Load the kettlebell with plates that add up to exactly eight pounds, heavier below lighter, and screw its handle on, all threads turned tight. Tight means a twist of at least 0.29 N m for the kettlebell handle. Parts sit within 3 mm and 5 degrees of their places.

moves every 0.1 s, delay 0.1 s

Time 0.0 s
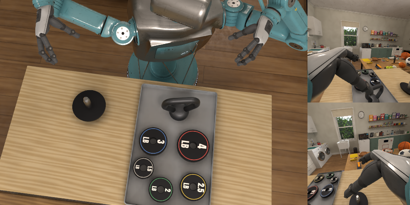C570 R437733379560565454448488415096t515488623i521606624m504606625e408771451 L575741383424560474495535594096t515512623i521394624m504394625e654781419

hold
R500498501 L500498501
R500493502e498495499 L499493502e498494500
R499486503499500500500e496488499 L499486503e496488502
R499480503e495482501 L499479503499500500500e496483504
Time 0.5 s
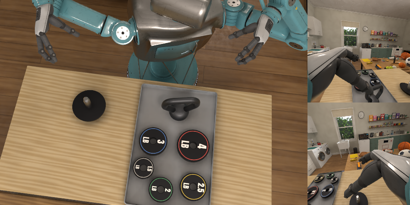C570 R437732380560565454448488415096t515488623i521606624m504606625e408770451 L575739383424560474495535594096t515512623i521394624m504394625e653780419

R499476502e497476502 L500475502e495479505
R500473501e499472503 L501473501e494477504
R500475500e499474504 L500476500e494478504
R500478500e498477504 L500478500e496480505
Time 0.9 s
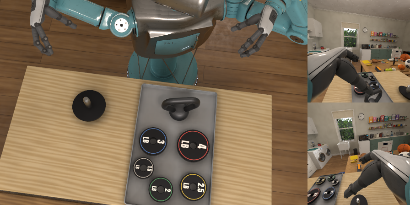C570 R437720381560565454448488415096t515488623i521606624m504606625e407761452 L575728384424560473495535593096t515512623i521394624m504394625e651771421

R500479500e497478504 L500479500e496481506
R500479500e497478504 L500478500e496480506
R500479500e497477504 L500478500e496480506
R500477499e498476504 L500478499e496480505
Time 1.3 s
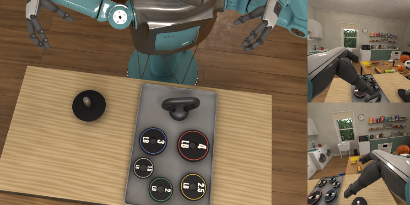C570 R437711381560565454448488415096t515488623i521606624m504606625e406750453 L575718384424560473495535593096t515512623i521394624m504394625e649763423

R500477499e498476504 L500478499e496480505
R500478499e498476504 L500479499e496480505
R501479499e498477503 L500479499e496480505
R500480499e498478503 L500480499e496481505
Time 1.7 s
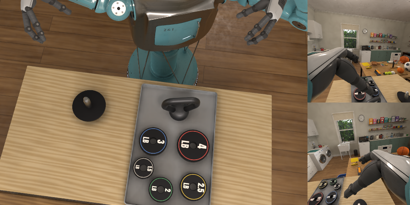C570 R437702381560565454448488415096t515488623i521606624m504606625e405740455 L575709384424560474495535593096t515512623i521394624m504394625e647754425

R500480498e498478502 L501480498e496482504
R500481498e498478502 L501481498e496483504
R501485498e496482501 L500485498e497485504
R501491498501500500500e496488499 L500492498501500500500e498491502
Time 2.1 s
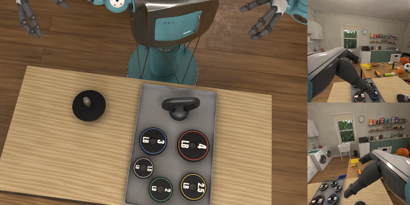C570 R437694380560565454448488415096t515488623i521606624m504606625e404730456 L575701383424560473495535593096t515512623i521394624m504394625e646746427

R500497498 L500498498e498496500
R500500498 Le499500499
hold
L500498501
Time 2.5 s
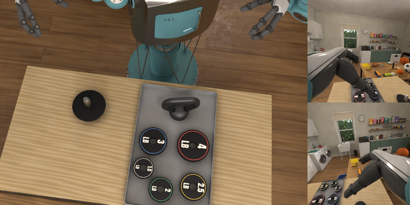C570 R437693379560566454448489415096t515488623i521606624m504606625e403727455 L575700382424560474495534594096t515512623i521394624m504394625e645745428

hold
hold
R501507495 L500503498500498500500
R503516489501500499500m500499500 L500508497501497501500t500499500i500501500m500501500
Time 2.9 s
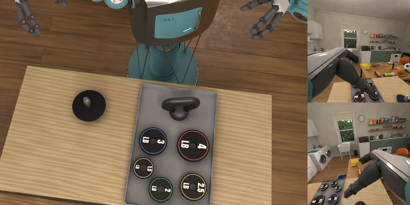C570 R437692379560565454448488415096t515488623i521606624m504606625e403727455 L575700383424560474495535594096t515512623i521394624m504394625e645744428

R504529481502500499500 L500514494502495502500
R505539474503500499500t500501500i500499500 L501518492502492502500
R506545470503499499500t500504501i500498501m500499500 L501521490502491502500
R506545471503499499500t500502501m500498500 L500523490503490502500
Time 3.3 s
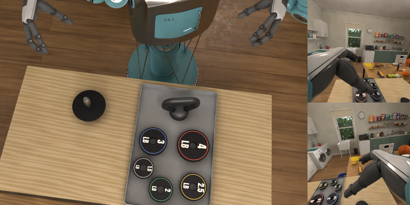C570 R439704372561566456448491415096t515488623i521605624m504606625e400735450 L575705380425559469487532594096t515511623i521396624m504395625e646747428

R508544472503500499500t500499500i500500501m500499500e495533475 L500525489504490502500m500501500
R510542473503500499500t500499500e498514497 L500525489503490503500
R511541475 L501525489503490503500
R513545475502500500500 L501527489503488503500
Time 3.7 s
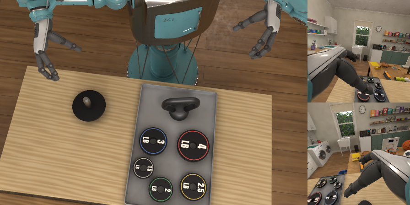C570 R443724359563567459449496414096t515489624i521603625m504604625e398747441 L576717375428557460471527592096t515511623i521395624m504395625e648752430

R517549473502499500500 L500531487504487503500
R522552473502499500500 L500533485504487503500
R526552475 L501534485504486503500
R530551477 L500534486504486503500
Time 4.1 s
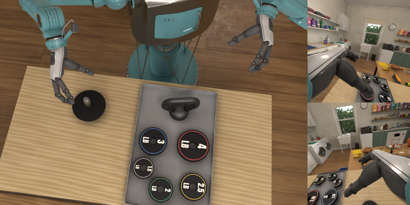C570 R451745348563568462450498414096t515490624i521603625m504604625e398747443 L576730369434556450453521586096t515511623i521395624m504395625e648758429

R534549479500499501500 L500533486505486504500
R538547481 L500533485505486504500
R541546484499500501500 L500533484504486503500
R543544487498500500500 L500531486504487503500
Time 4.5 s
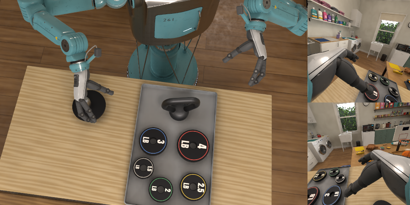C570 R466765339563568463451497413096t515490624i521603625m504604625e399752432 L577744362442556441435512575096t515511623i521395624m504395625e645763426

R546541489497500500500 L500529488504489503500
R545538490 L500525489503490502500e492508494
R543535491498500500500 L500521490503491502500
R534528493498500500500 L500516493502493501500
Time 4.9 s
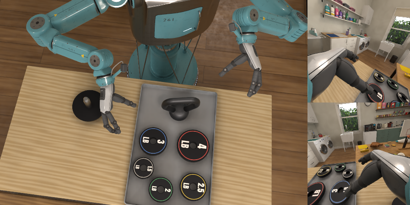C570 R485782335563567461451495413096t515490624i521603625m504604625e405766416 L577755357450557435424506565096t515511623i521395624m504395625e641768423

R525520496e515519482 L500512495501495501500
R514511498499500500500 L500507497
R505504499 L500503499501499500500
hold
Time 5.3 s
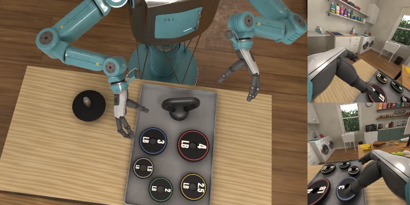C570 R494790333563566459451493413096t515490624i521603625m504604625e412775407 L577760355453557433420504560096t515511623i521395624m504395625e639770422

L499499500500500500500
hold
L500500500
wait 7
R506500496504501499500 L497505496502498503500
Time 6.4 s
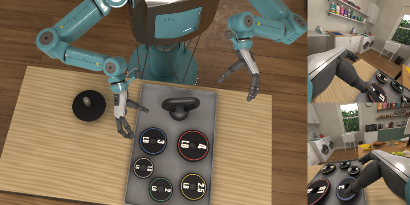C570 R494790333563567459451493413096t515490624i521603625m504604625e412775407 L577759355453558433420504560096t515511623i521395624m504395625e639770421

R513500493509502498500 L494510492505496506500
R521501489514502496500 L491517487508495509500
R526501486518502495500 L489521484509493512500
R531500484522503494500 L487526481511491515500
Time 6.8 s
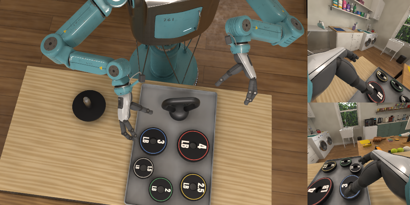C570 R499790331564569466449505414096t515490624i521603625m504604625e418777401 L575763352451558435417494556096t515511623i521395624m504395625e635772419

R534500483524503494500 L485528479512490516500e477512488
R535501482525503493500 L484529478513490517500
R535501482524503493500 L484529478513490517500
R534501483524504493500 L484530478513490517500
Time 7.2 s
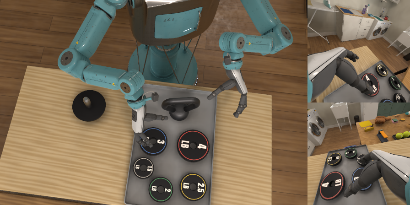C570 R511790326568571485448533422096t515490624i521603625m504604625e437778387 L570773344447557437415470543096t515511623i521395624m504395625e626778414

R534501483524504494500 L484529479512491516500
R531501484522503494500 L486526481511492515500
R527501486519503495500 L488522484509492513500
R520502489514503496500 L491516488507494509500
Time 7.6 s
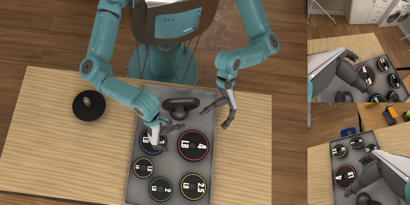C570 R527791319576565509450566444096t515490624i521603625m504604625e458773378 L562787334441555440422441522096t515511623i521395624m504395625e615783411

R514501493509502497500 L494511492505496506500
R506501496504501499500 L497506496502498503500
hold
hold
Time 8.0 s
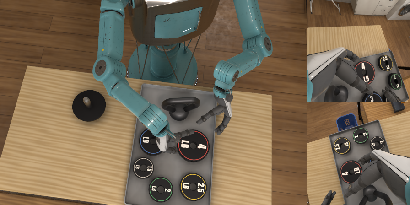C570 R534791316578560517451576457096t515490624i521603625m504604625e469768376 L559792330440553441428432512096t515511623i521395624m504395625e610785409

R500500500
hold
hold
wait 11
R501509501501500499500 L499508499e502501501
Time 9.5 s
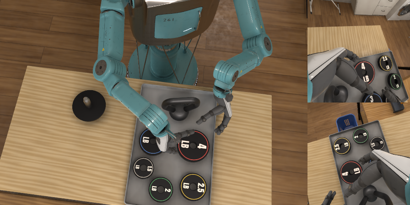C570 R534791316578560516451576457096t515490624i521603625m504604625e469768376 L559792330440553440428432512096t515511623i521395624m504395625e610785410

R503518501 L498518498
R503524501 L497524498
R503525501 L496525498
R502522501e497509502 L496522499
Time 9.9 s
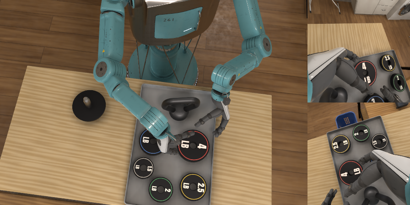C570 R535798317579559517452576457096t515490624i521603625m504604625e468772376 L558799330440553440428432512096t515511623i521395624m504395625e611787411

R502519501 L497518499
R502516501 L498517499
R502516501 L498517500
R502515501 L498516500
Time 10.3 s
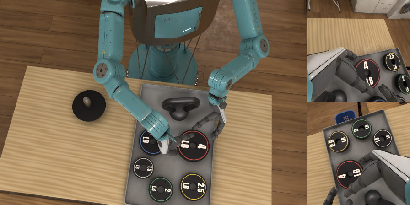C570 R536806317579559517452576457096t515490624i521603625m504604625e468776377 L557807329440553440428432512096t515511623i521395624m504395625e610792412

R502514501 L498513499
R504509501 L496508498
R506503502 L494503497
R508500503 L493501497
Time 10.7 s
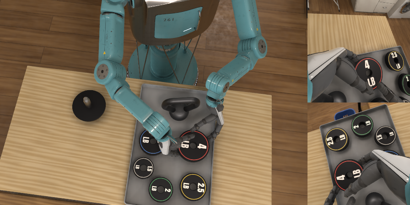C570 R537811317579559517452576457096t515490624i521603625m504604625e468779378 L556811329440553440428432512096t515511623i521395624m504397625e609794413

R510500504 L491500496
R512500505 L490500496
R514500506 L488500496i500502501
R515501506m500495501 L487501495e492495496
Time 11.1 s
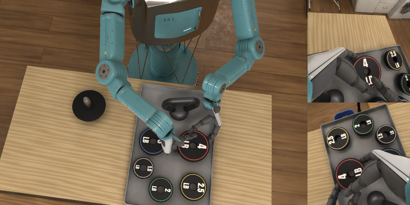C570 R539811318578561515450575457096t515490624i521607624m504609624e469779378 L554812327441554440427433511096t515511623i521392623m504392624e606793412

R516502506i500495502m500492502 L487501495i500507503m500506502
Ri500493503m500490503 L488501496499502503500i499509503m500508502
Ri500491503m500487503 Li499512504m501511503
R513502505i500489504m500486504 Li499512504m501512503
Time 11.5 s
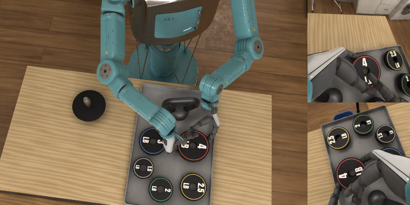C570 R540811319577563514448574457096t515489624i521611622m504612623e471778378 L553812327443556440425434509096t515511623i522390622m503389623e604791411

Ri500488504m500484504 Li499513504m501512503
R513502505502498495500i500487504m500483504 Li499513504m501512503
Ri500485505m500481504 L488500497i499513504m501513503
Ri500485505m500480504 Li499513504m501513503
R513496506i500484505m500479504 L487494497i499513504m501513503
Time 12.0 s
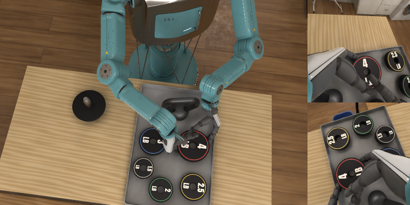C570 R540811318576563513447573457096t515489624i521609623m504611624e471778378 L553812327444557440425435508096t515511623i522393624m504392624e604791411

R514487506i500484505m500479504 L487485497i499514504m501514503
R514474506m500478503 L486472497
R514459506i500483505m501477503 L486457499i499516504m502517503
R513452507m501476502 L488451500i499507502m503523504
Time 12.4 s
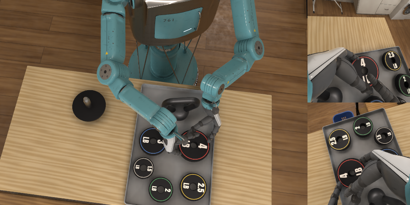C570 R541805319577562515448574458096t515490624i521600626m504608625e471776377 L552806326443556440426434508096t515511623i521403627m503383623e603789410

R503455502i500504499m500498500 L494452499i500493498m502522503e498475490
R500456501i500511497m500513498 L500455500i501490497m500496499
R502455505500501499500i500511497m500515498 L503455505500502501500i501493498m499489498
R505460515500503500500e500480498 L507460515500504501500m499489498
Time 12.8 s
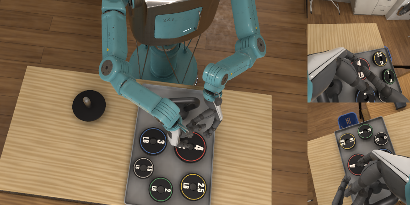C570 R544785321579560516451576457094t515490624i521599626m504598626e474767375 L550786326440554441428432512092t515511623i521402627m505404627e602779406

R510470528500506500500 L512470525500506500500m499494499e527485502
R514481538500508500500i500503499 L517480533499508500500i500497499e543485507
R516488543500509500500m500501500e492501500 L519488539500509500500e549486512
R517492543501509500500e494498500 L519493540501510500500e542493515
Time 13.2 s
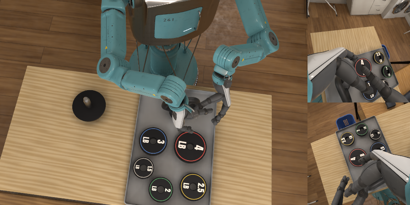C570 R548773333580560508447576462096t515490624i521602626m504604625e473763375 L555774338435553446429432519096t515511623i521397625m504396626e611772406

R515493541501508500500e497493500 L518494538501509500500
R513495535501507500500e499492500 L515496532501508500500
R510497527501505500500 L511497524501506500500
R507498517501503500500 L507498515501504500500
